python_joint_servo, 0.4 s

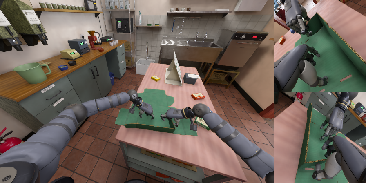R joints 44 40 -52 97 82 -62 -37, 512 -106 42, 3 10 -99, 25 96 10, 29, tips 16 16 107, 16 77 107, 6 43 74, -10 41 66, -21 39 60. L joints 60 29 -74 82 90 -59 -46, 536 42 16, 1 0 -100, -5 100 0, 44, tips 12 -7 123, 15 -89 124, 6 -44 74, -10 -40 66, -21 -39 60. Torso joints 656. Base. Camera 130 19 598, 75 17 -64, 23 -97 0
right.servo_j([0.760, 0.706, -0.902, 1.698, 1.426, -1.075, -0.654])
right.gripper.move(0.029)
right.move_thumb(0.016, 0.016, 0.107)
right.move_index(0.016, 0.077, 0.107)
right.move_middle(0.006, 0.043, 0.074)
right.move_ring(-0.010, 0.041, 0.066)
right.move_little(-0.021, 0.039, 0.060)
left.servo_j([1.055, 0.514, -1.290, 1.428, 1.571, -1.022, -0.801])
left.gripper.move(0.044)
left.move_thumb(0.012, -0.007, 0.123)
left.move_index(0.015, -0.089, 0.124)
left.move_middle(0.006, -0.044, 0.074)
left.move_ring(-0.010, -0.040, 0.066)
left.move_little(-0.021, -0.039, 0.060)
torso.move(0.656)
base.move(0.000, 0.000, 0.000)

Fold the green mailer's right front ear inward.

right.servo_j([0.781, 0.628, -0.947, 1.687, 1.495, -1.162, -0.812])
right.move_thumb(0.016, 0.017, 0.107)
right.move_index(0.016, 0.078, 0.108)
right.move_little(-0.022, 0.039, 0.060)
left.servo_j([1.043, 0.507, -1.302, 1.405, 1.562, -1.019, -0.809])
left.gripper.move(0.043)
left.move_thumb(0.013, -0.008, 0.124)
left.move_index(0.016, -0.087, 0.125)
left.move_little(-0.021, -0.039, 0.059)
torso.move(0.655)
